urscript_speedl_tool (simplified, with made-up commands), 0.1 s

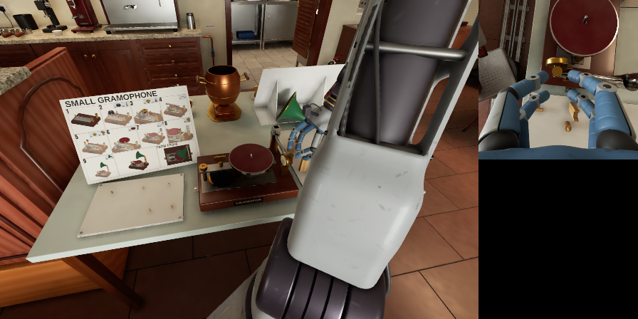R 190 412 493, -45 88 -13, -32 -2 95, 29, tips 19 -23 147, 18 23 147, -18 23 147, -18 -23 147. Base. Head -41 42. Camera 569, 0 67 74, 100 0 0

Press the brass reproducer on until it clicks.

speedl(in_tool([0.023, 0.003, -0.017, 0.03, -0.71, 0.00]), a=5)
rq_move(195)
set_thumb([0.000, 0.000, 0.000])
set_index([0.000, 0.000, 0.000])
set_middle([0.000, 0.000, 0.000])
set_ring([0.000, 0.000, 0.000])
set_base([0.000, 0.000, 0.00])
set_head([0.00, 0.00])
